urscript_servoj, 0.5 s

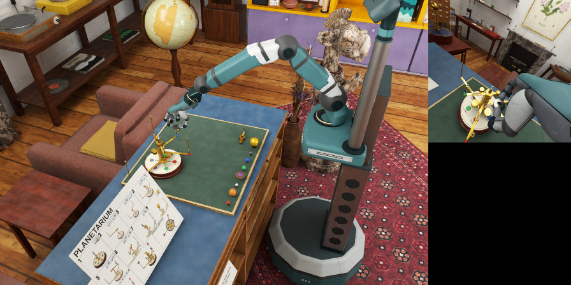R joints -24 36 84 21 25, 672 308 232, -2 27 -96, 100 8 0, 10, tips 18 29 106, 18 64 108, 7 45 63. Torso joints 668. Base. Camera 32 1404 1241, 29 -69 -66, -93 -36 -4
servoj([-0.4243, 0.6197, 1.4662, 0.3654, 0.4415])
rq_move(228)
set_thumb([0.018, 0.029, 0.106])
set_index([0.018, 0.064, 0.108])
set_middle([0.007, 0.045, 0.063])
set_torso([0.668])
set_base([0.000, 0.000, 0.0000])

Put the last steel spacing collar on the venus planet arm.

servoj([-0.4328, 0.8847, 1.0562, 0.5013, 0.4446])
rq_move(255)
set_thumb([0.017, 0.031, 0.105])
set_index([0.019, 0.060, 0.106])
set_base([0.000, 0.000, 0.0002])
